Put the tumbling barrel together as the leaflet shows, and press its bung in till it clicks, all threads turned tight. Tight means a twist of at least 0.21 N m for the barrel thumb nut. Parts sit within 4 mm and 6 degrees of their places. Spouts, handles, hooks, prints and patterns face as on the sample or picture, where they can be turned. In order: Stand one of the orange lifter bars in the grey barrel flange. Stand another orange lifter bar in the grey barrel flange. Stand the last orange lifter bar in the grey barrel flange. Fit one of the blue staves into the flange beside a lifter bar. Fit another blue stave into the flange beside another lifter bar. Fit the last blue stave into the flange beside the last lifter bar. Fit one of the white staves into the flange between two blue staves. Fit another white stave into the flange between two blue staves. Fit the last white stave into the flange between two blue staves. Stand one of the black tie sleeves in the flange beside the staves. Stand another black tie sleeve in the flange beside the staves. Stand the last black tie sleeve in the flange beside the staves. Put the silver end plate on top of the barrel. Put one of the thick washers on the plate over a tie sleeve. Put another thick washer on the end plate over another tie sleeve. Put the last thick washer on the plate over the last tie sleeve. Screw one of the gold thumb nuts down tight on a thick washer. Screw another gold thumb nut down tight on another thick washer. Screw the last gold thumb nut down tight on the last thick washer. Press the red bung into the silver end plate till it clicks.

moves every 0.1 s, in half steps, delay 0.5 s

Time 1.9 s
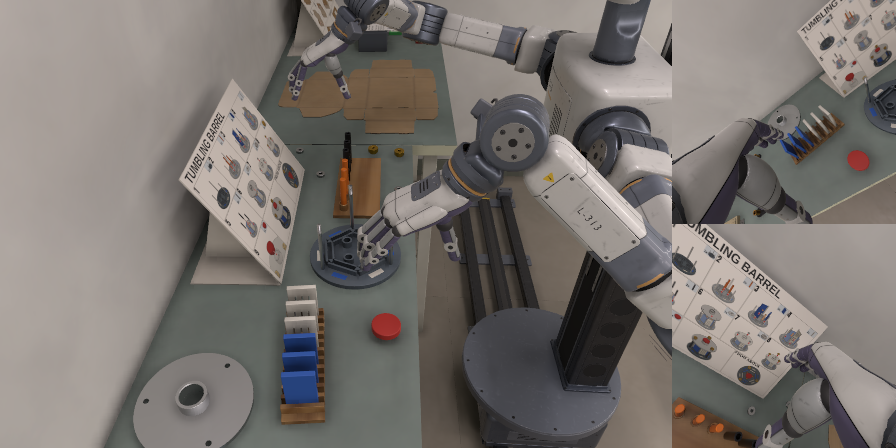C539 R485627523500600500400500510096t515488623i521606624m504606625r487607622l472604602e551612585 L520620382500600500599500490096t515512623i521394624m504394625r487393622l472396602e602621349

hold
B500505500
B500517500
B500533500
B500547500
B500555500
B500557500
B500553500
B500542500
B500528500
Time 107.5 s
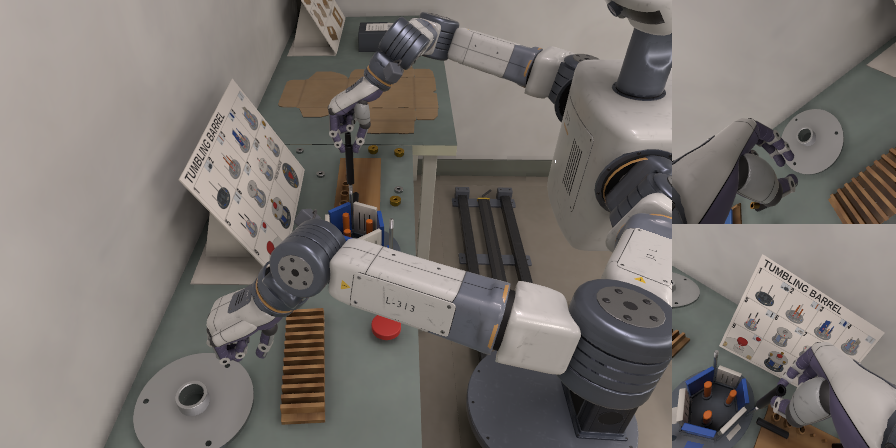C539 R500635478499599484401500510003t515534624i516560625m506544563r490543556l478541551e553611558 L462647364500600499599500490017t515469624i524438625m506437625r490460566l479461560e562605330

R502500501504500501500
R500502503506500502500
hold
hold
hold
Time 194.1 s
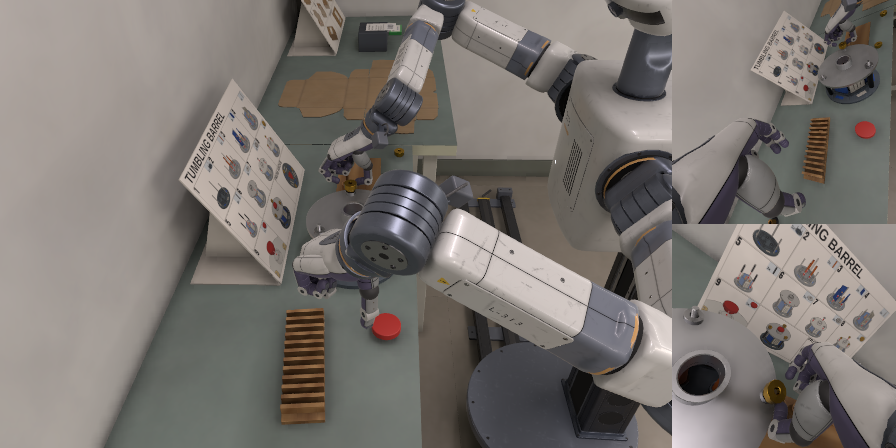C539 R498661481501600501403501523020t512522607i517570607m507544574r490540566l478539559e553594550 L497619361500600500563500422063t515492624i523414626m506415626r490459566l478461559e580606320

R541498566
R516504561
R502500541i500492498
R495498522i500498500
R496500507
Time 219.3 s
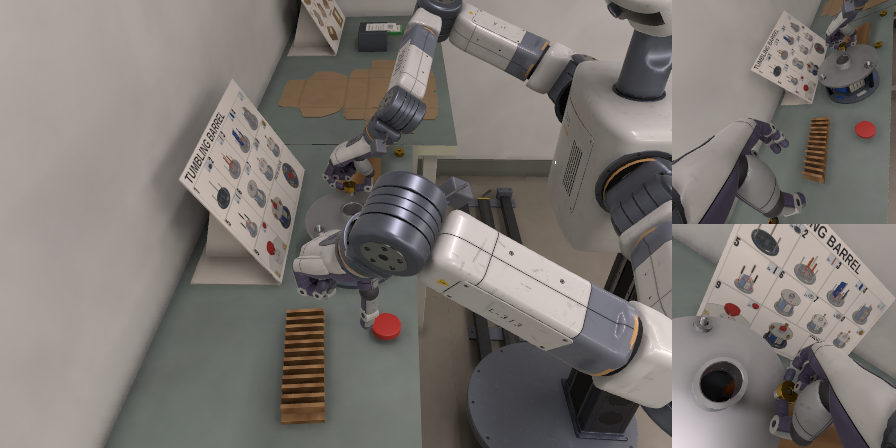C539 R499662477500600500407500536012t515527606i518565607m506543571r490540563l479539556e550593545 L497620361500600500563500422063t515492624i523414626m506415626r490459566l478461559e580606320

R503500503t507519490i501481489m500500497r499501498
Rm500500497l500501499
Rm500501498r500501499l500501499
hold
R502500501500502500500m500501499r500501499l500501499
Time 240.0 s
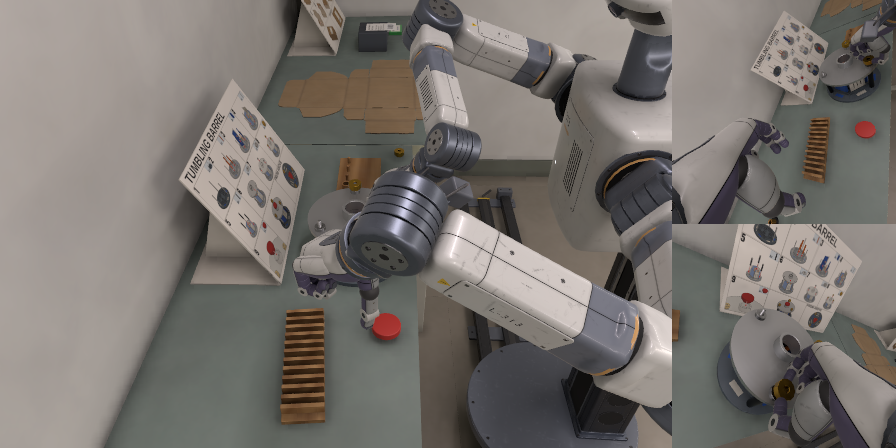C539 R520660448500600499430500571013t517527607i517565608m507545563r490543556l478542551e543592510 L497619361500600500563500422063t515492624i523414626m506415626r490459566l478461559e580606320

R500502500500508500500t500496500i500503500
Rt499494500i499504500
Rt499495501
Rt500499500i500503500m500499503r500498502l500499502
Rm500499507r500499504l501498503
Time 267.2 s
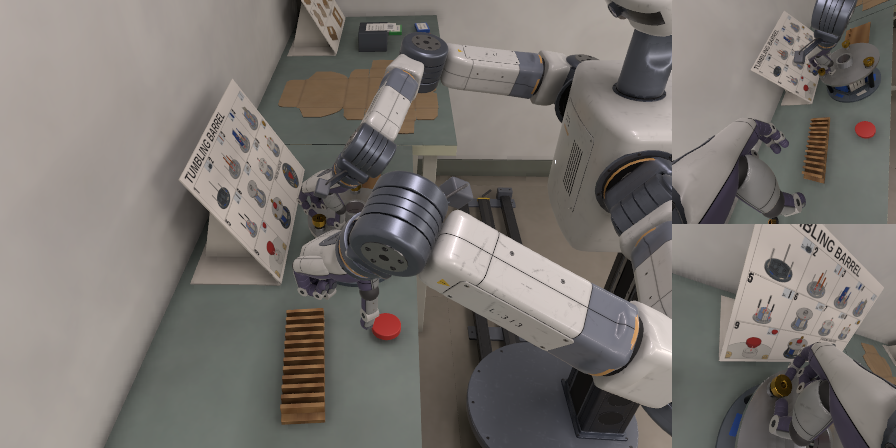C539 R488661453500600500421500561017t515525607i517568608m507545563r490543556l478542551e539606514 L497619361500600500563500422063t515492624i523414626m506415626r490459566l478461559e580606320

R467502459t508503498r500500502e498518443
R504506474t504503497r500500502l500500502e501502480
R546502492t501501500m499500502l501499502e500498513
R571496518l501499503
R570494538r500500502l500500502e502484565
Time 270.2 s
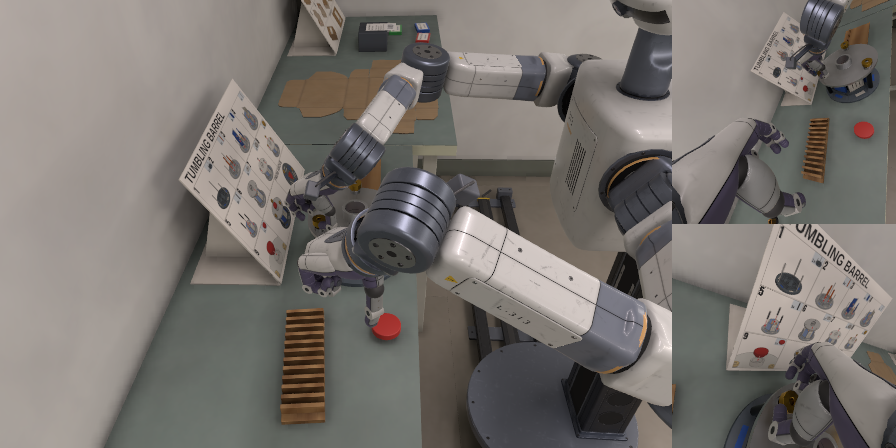C539 R479660447500600500420500560020t516522607i517570608m506544574r490540566l478539560e538611506 L498619360500600500563500422063t515492624i523414626m506415626r490459566l478461559e580606320

R527502542i500492498
R511498528
Ri500499500
R499500502i500501500
hold
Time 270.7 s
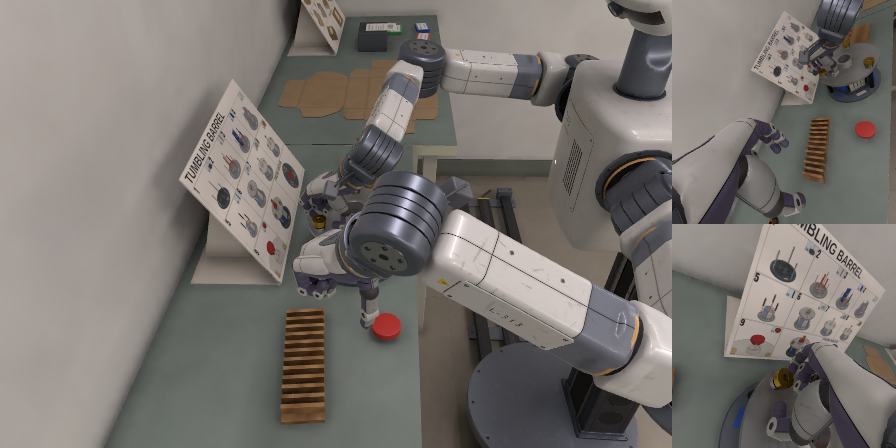C539 R489661450500600500421500561021t517524606i516575609m506544574r490540566l478539560e538610511 L496620361500600500563500422063t515492624i523414626m506415626r490459566l478461559e580606320

hold
R474500499
R447500497
R429502482
R432502463
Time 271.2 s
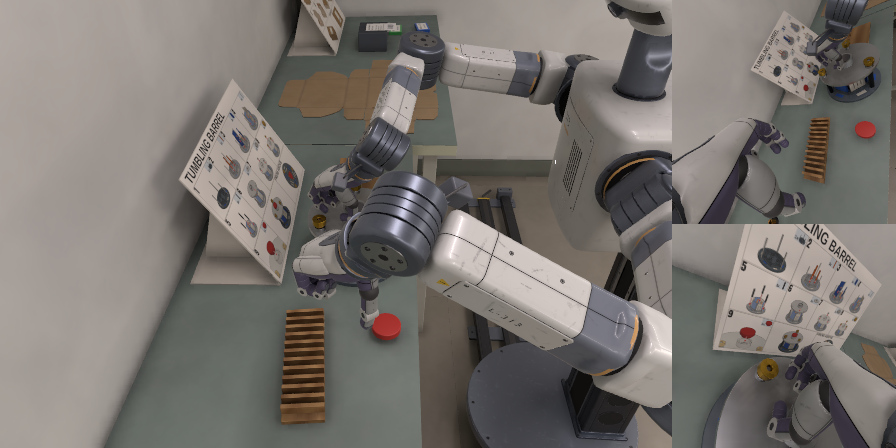C539 R491661454500600500421500561019t517524606i517570608m506544574r490540566l478539560e539608517 L497620361500600500563500422063t515492624i523414626m506415626r490459566l478461559e580606320

R451502453
R465506452
R499510473t507505496
R543504492t502501499
R571494521t500501500
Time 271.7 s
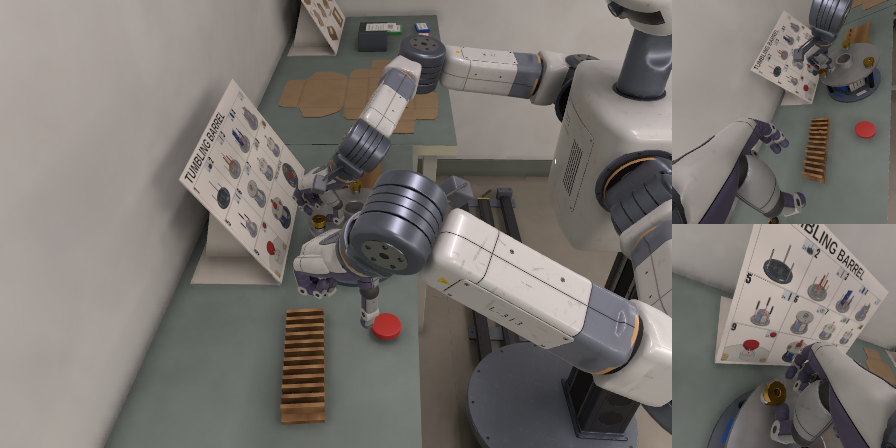C539 R483661452501600501420501560021t509522607i517571608m506544574r490540566l478539560e538609513 L497619361500600500563500422063t515492624i523414626m506415626r490459566l478461559e580606320

R571494540t499500501
R548502549
R522502542t499499500i500493498
R484498528
R454498508i500499500
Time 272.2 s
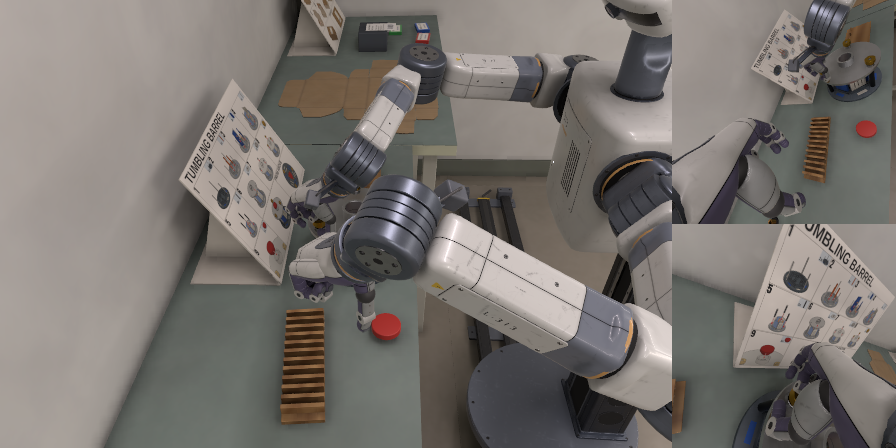C539 R483661445500600501421500561019t518524606i517571608m506544574r490540566l478539560e538609504 L496620360501600500563499422063t515492624i523414626m506415626r490459566l478461559e580606320

R435502481
R433504461
R451502450
R465506455t510504498
R501508474t506505497
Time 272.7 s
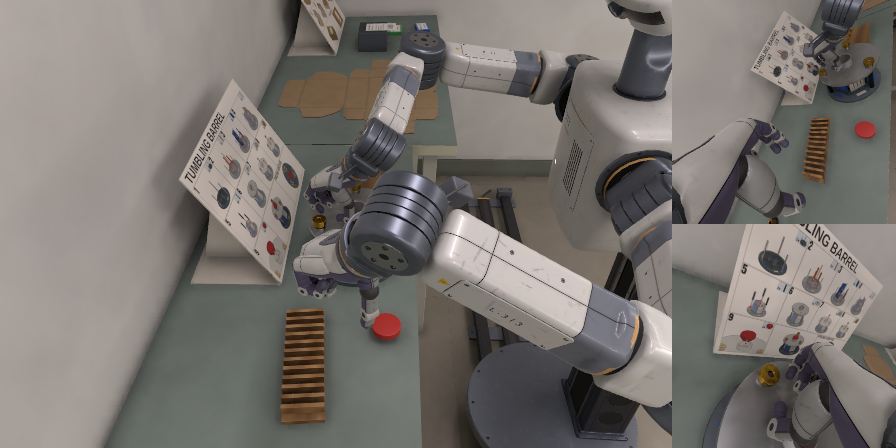C539 R487661454500600500421500561019t517523606i517570607m506544574r490540566l478539560e538608516 L497619361500600500563500422063t515492624i523414626m506415626r490459566l478461559e580606320

R545504494t502501499
R571494518t500500501
R570494538t499499501e499498562
R546500547i500498499
R523502544t499500500i500493498
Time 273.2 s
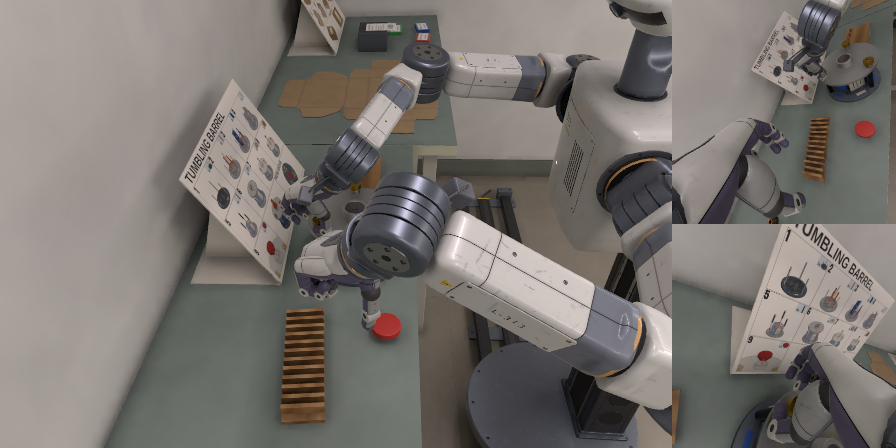C539 R477661445501600501420500561019t517523606i517570608m506544574r490540566l478539560e538609504 L496620360501600500563500422063t515492624i523414626m506415626r490459566l478461559e580606320

R484500528
R454500508
R435502481i500501500
R433502461
R452502451
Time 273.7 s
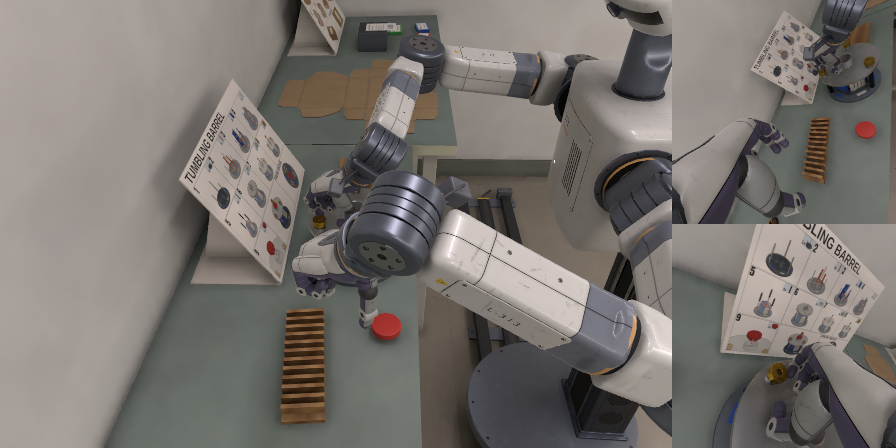C539 R490661453500600500421500561019t517523607i517571608m506544574r490540566l478539560e538608516 L496620361501600500563500422063t515492624i523414626m506415626r490459566l478461559e580606320

R467506456t510504498
R504508474t505505497i500499500
R545502494t501501499
R570494520t499500500
R570496538
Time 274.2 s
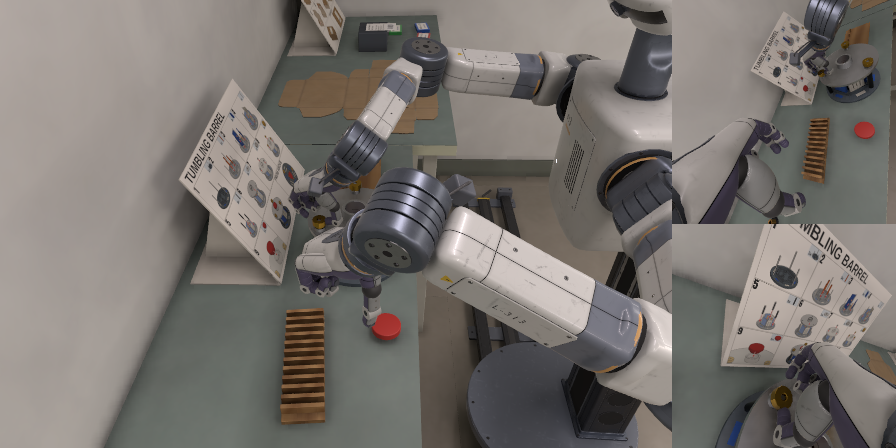C539 R481660449501600500420501560024t511519609i517571608m506544574r490540566l478539560e538609510 L498619361500600500563500422063t515492624i523414626m506415626r490459566l478461559e580606320

R548502549
R523502544i500493498
R484498528
R454500508i500499500
R435502481i500501500
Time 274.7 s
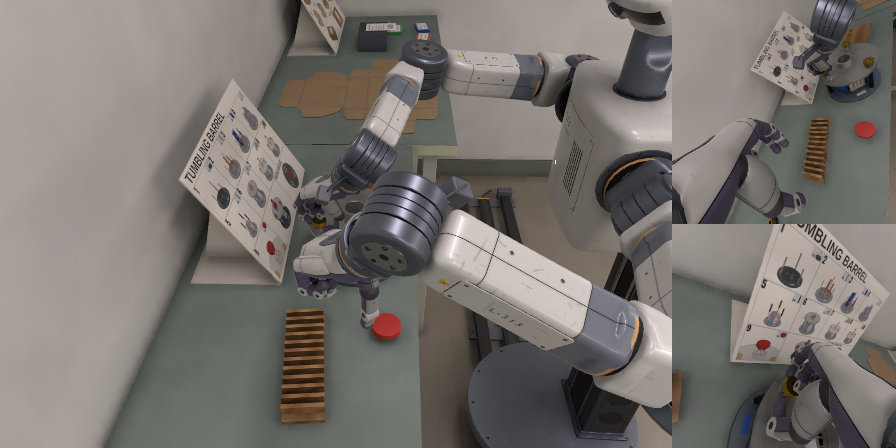C539 R486661447499600500421499561021t518524606i517576609m506544574r490540566l478539560e538609507 L497619361500600500563500422063t515492624i523414626m506415626r490459566l478461559e580606320

R433502461
R451502450
R464506453t510504498
R499508473t506505497
R543502492t501501499
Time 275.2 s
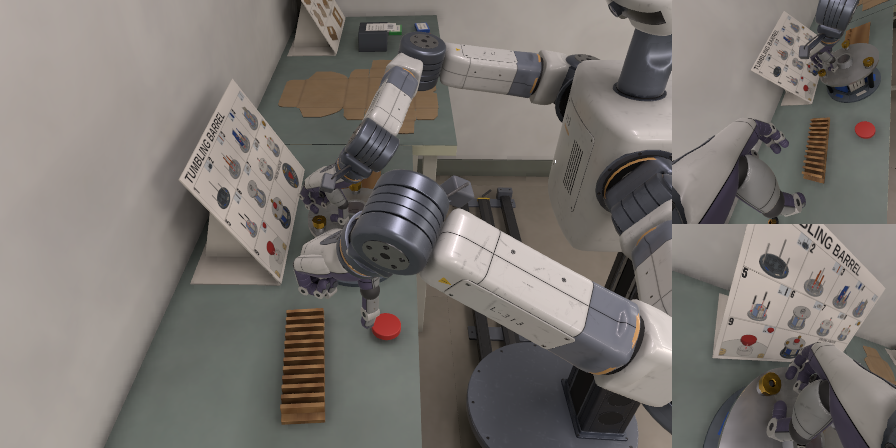C539 R484661453501600501421500561020t513522606i517570607m506544574r490540566l478539560e538608513 L497619361500600500563500422063t515492624i523414626m506415626r490459566l478461559e580606320

R573494520e498498548
R571496540
R548502549i500497499
R526504543i500492499
R509498529t499500501
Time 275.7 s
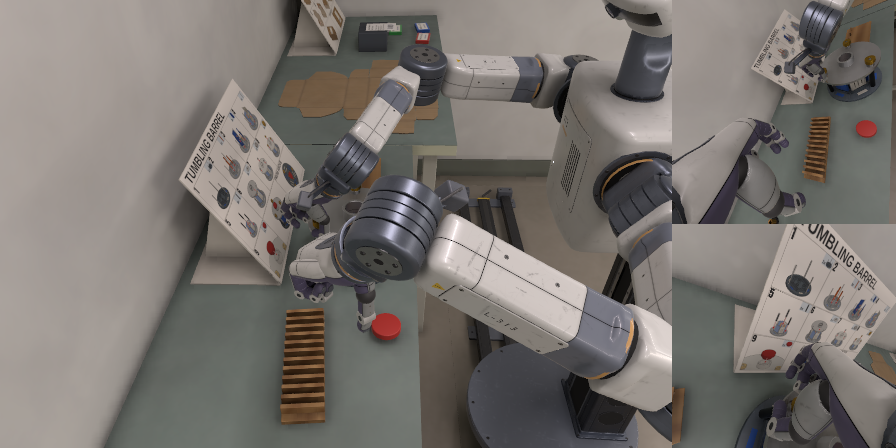C539 R481662444501600501421500561018t518524606i517571607m506544574r490540566l478539560e538609504 L496620360501600500563499422063t515492624i523414626m506415626r490459566l478461559e580606320

Ri500499500
hold
Ri500501500
hold
R487502500
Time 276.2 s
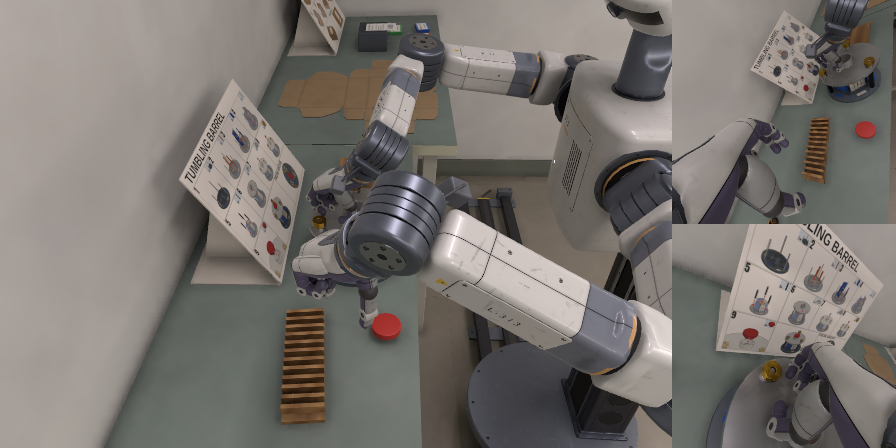C539 R491662454500600500421500561019t517523606i517570608m506544574r490540566l478539560e539608517 L497619361500600500563500422063t515492624i523414626m506415626r490459566l478461559e580606320

R463502500
R441502489
R431502470
R444502455
R457500448t507501499
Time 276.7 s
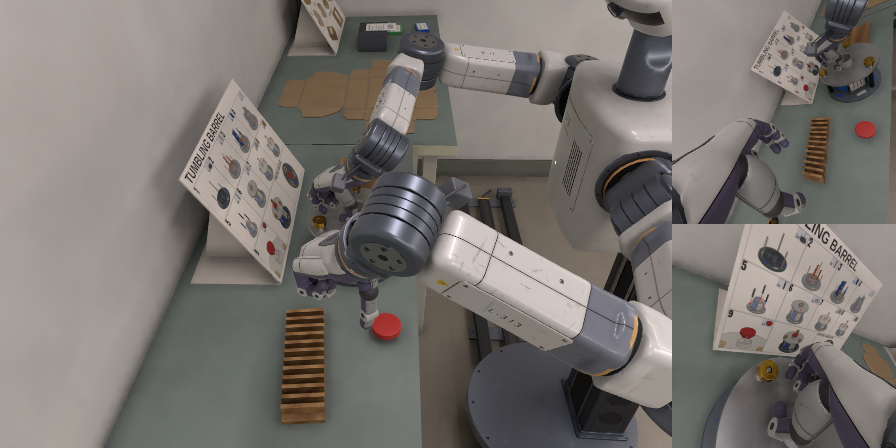C539 R491661454500600500421500561019t516524607i517570608m506544574r490540566l478539560e539608517 L497620361500600500563500422063t515492624i523414626m506415626r490459566l478461559e580606320

R482506466t509504497
R526506482t503502498
R560498509t500501500
R572494530
R556498542
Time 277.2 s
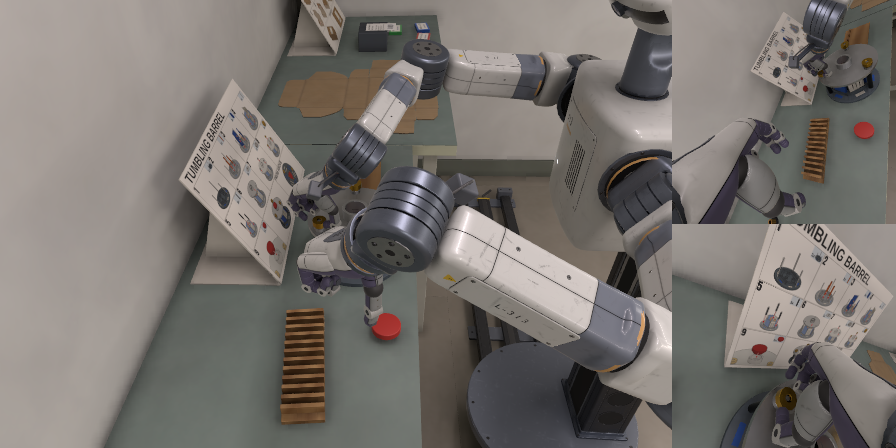C539 R480661448500600500420500560022t514520609i517571608m506544574r490540566l478539560e538610508 L498619361500600500563500422063t515492624i523414626m506415626r490459566l478461559e580606320

R533504544i500494498
R501500533i500494498
R469498518i500498500
R447500494i500500501
R437502472i500501501
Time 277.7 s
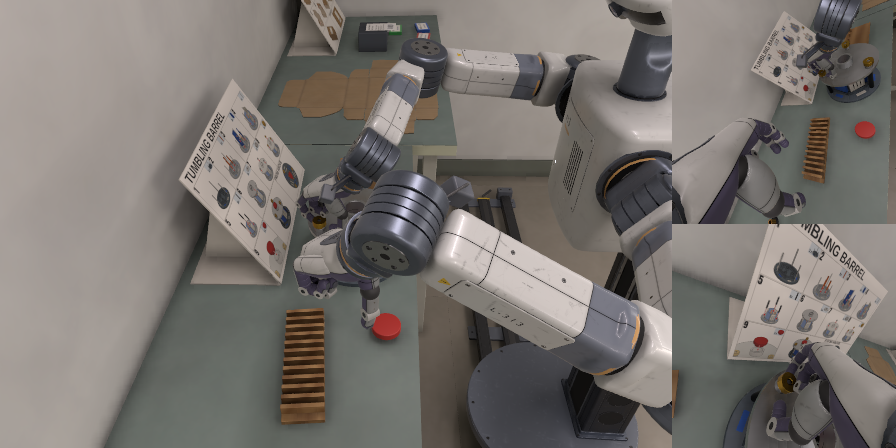C539 R489662450500600500421500561021t517524607i517575609m506544574r490540566l478539560e538608512 L497619361500600500563500422063t515492624i523414626m506415626r490459566l478461559e580606320

R447502457
R461500454i500500499
R482504466t509504497
R520506483
R553500506t501500499e498504530
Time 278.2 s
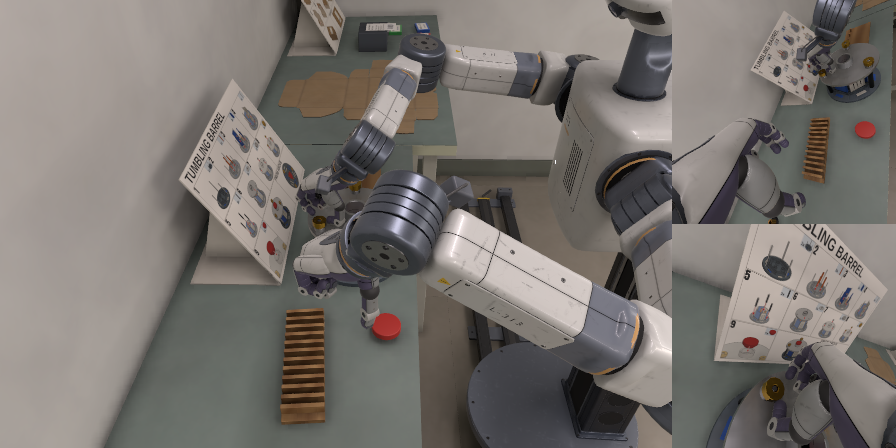C539 R484662453501600500421500561020t515522607i517570608m506544574r490540566l478539560e538608514 L497619361500600500563500422063t515492624i523414626m506415626r490459566l478461559e580606320

R569494527t499500500e499500554
R557498541
R538502548
R507500535i500493499
R470498519i500498500
